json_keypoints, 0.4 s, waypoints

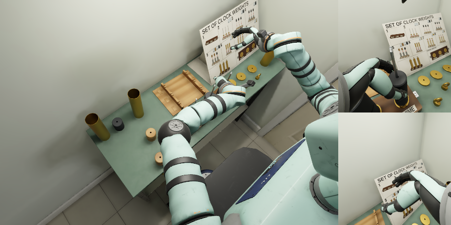R 469 -351 321, 63 44 -65, 57 -82 0, 58, tips 12 4 104, 20 75 106, 5 75 105. L 402 -297 148, -2 -57 -82, -100 3 0, 53, tips 11 -6 105, 20 -72 106, 4 -72 106. Base. Camera 186 235 866, 34 -31 -89, -65 -76 2
{"right": {"points": [393.6, -403.7, 398.6, 446.2, -319.0, 321.2, 491.1, -383.0, 321.1], "thumb": [12.5, 3.9, 104.3], "index": [20.0, 74.5, 105.7], "middle": [5.2, 74.7, 105.2]}, "left": {"points": [404.1, -228.4, 246.0, 365.1, -295.8, 147.7, 438.0, -298.4, 147.6], "thumb": [11.4, -6.2, 104.6], "index": [19.7, -71.8, 105.6], "middle": [4.5, -71.8, 105.9]}, "base": [0.0, 0.0, 0.000]}

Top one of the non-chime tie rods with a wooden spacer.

{"right": {"points": [393.8, -403.7, 398.7, 446.3, -319.0, 321.2, 491.2, -383.1, 321.2], "thumb": [12.6, 3.2, 104.5], "index": [19.9, 74.4, 104.9], "middle": [5.2, 74.5, 104.8]}, "left": {"points": [348.4, -154.1, 369.5, 312.7, -219.7, 267.7, 391.0, -213.3, 266.4], "thumb": [12.4, -3.2, 104.6], "index": [19.7, -74.8, 105.6], "middle": [5.7, -74.3, 104.9]}, "base": [0.0, 0.2, 0.000]}
